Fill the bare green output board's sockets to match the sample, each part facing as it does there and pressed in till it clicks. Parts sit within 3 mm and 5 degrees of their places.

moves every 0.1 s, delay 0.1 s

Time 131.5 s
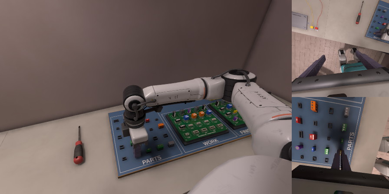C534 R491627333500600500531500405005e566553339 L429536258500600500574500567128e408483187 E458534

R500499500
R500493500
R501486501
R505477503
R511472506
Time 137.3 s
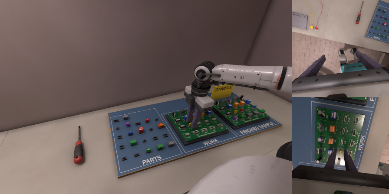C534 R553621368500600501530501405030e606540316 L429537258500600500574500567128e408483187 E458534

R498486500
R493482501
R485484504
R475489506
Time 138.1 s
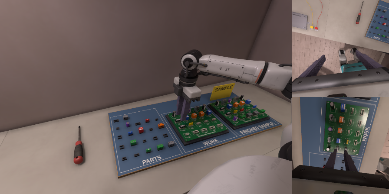C534 R533612373500600500530500405030e593545327 L429537258500600500574500567128e408483187 E458534

R455506511
R456510511e462507520
R458512510
R461512509
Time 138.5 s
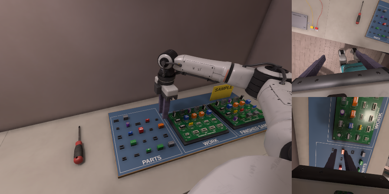C534 R516615377500600500530500405030e577549336 L429537258500600500574500567128e408483187 E458534

R468512507
R477510506
R486507504
R494503502
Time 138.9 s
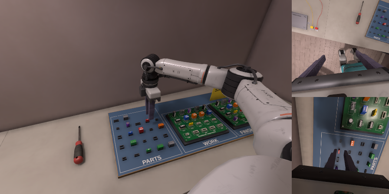C534 R503619380500600500530500405030e566552339 L429537258500600500574500567128e408483187 E458534

hold
hold
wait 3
R501500500
hold
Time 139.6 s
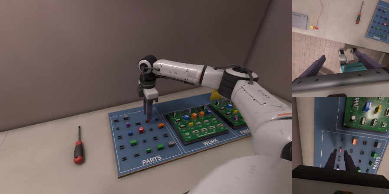C534 R502620380500600501530501405030e566552340 L429537258500600500574500567128e408483187 E458534

hold
hold
R500509499
R500518499
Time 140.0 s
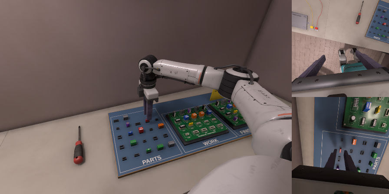C534 R503621380500600501530501405030e566552339 L429537258500600500574500567128e408483187 E458534

R500518500
R500513501
R500507501
R500502500
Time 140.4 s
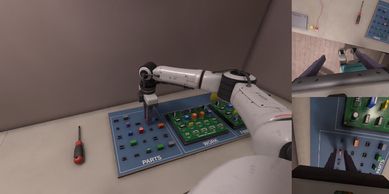C534 R503627380500600501530501405030e566554339 L429537258500600500574500567128e408483187 E458534

hold
R500499500500499500470
hold
R500500500
hold
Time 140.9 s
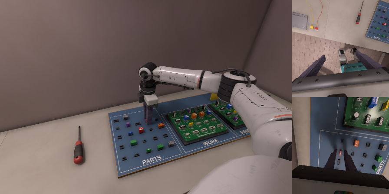C534 R503627380500600501531501405030e566554339 L429537258500600500574500567128e408483187 E458534

hold
hold
R500499500
R500494500
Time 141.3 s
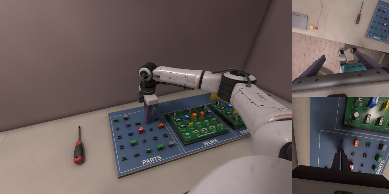C534 R503627380500600501531501405005e566554339 L429537258500600500574500567128e408483187 E458534

R501486500
R506477499
R513472498
R524476496
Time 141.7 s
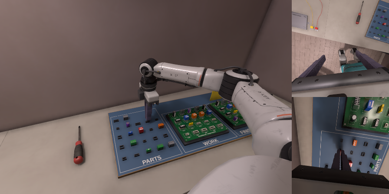C534 R505620380500600501531501405005e569551339 L429537258500600500574500567128e408483187 E458534

R535483495
R545487494
R552488493
R554491492
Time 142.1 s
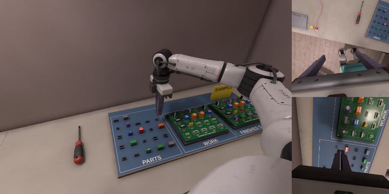C534 R521612377500600501531501405005e586547332 L429537258500600500574500567128e408483187 E458534

R553494492
R553498492
R552502493
R548504493
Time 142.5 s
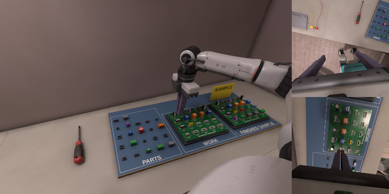C534 R545610374499600501531501405005e602542320 L429537258500600500574500567128e408483187 E458534

R543505494
R533504496
R522503497
R510502498
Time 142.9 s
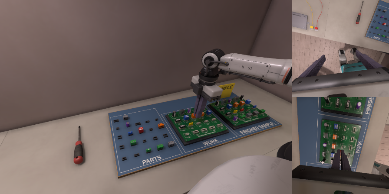C534 R562612372499600501531501405005e609538312 L429537258500600500574500567128e408483187 E458534

R503501500
hold
R500500500
R500502500
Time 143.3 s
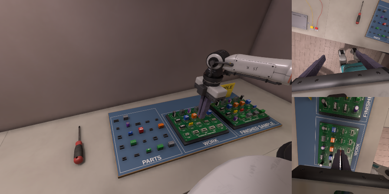C534 R564612371500600501531501405005e610538312 L429537258500600500574500567128e408483187 E458534

R500510500
R500518500
R499518500500501500500
R500514500
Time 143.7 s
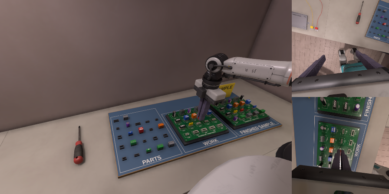C534 R564617371500600500531500405005e609538312 L429537258500600500574500567128e408483187 E458534

R500510500500500500500
R500509500
R500512500
R501517500
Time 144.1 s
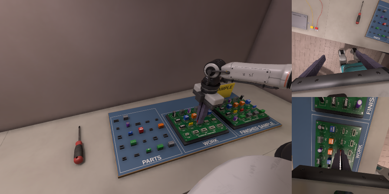C534 R564621372500600501530501405005e609538313 L429537258500600500574500567128e408483188 E458534

R500520500
R498522499
R497522498
R496522498
